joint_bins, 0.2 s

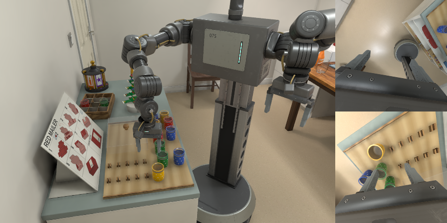R joints 92 6 -111 69 -71 9 123, 597 -92 132, 1 1 -100, 52 -85 0, 73. L joints 140 50 -126 128 -76 27 150, 408 352 358, 0 0 -100, -19 -98 0, 110. Torso joints 841. Base. Camera 1196 443 801, -69 -50 -52, -58 81 -1

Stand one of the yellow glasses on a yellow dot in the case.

122 98 119 81 128 143 110 168 128 128 128 128 128 128 128 255 128 128 128 128
